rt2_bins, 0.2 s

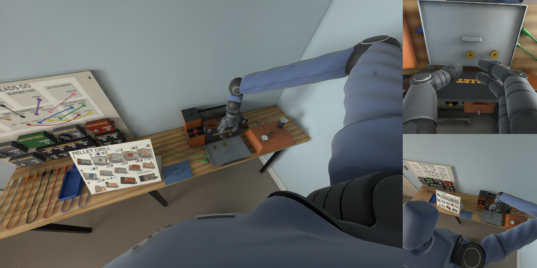R 646 -337 116, 0 1 -100, -4 100 1, 28, tips 0 -26 176, 15 24 178, -15 24 178. Base. Head -14 52. Camera 129 -27 853, 60 -15 -79, -25 -97 0

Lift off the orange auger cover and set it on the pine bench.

0 140 132 152 128 128 100 213 128 129 128 128 128 128 128 127 128 128 128 128 128 128
